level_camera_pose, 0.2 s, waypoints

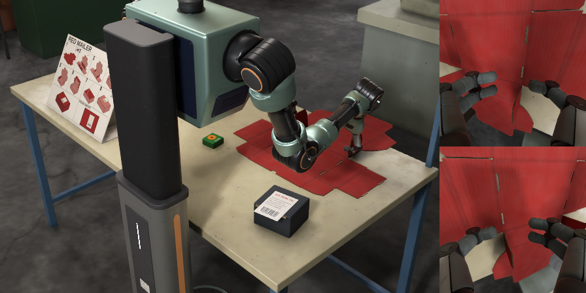R 358 960 1558, -22 92 31, -61 -38 69, 44, tips 0 -32 129, 12 30 130, -12 30 130. L 196 961 1738, 29 92 -25, -62 38 69, 44, tips 0 31 130, 12 -30 130, -12 -30 131. Base. Camera 1048, -1 52 85, 100 3 0
R590740640478592531439462569044t500500500i500500500m500500500 L549740684529592475438538569044t500500500i500500500m500500500 B500500500

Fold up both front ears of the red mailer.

R585745628480595525437468571045 L537745680523595478437532571045
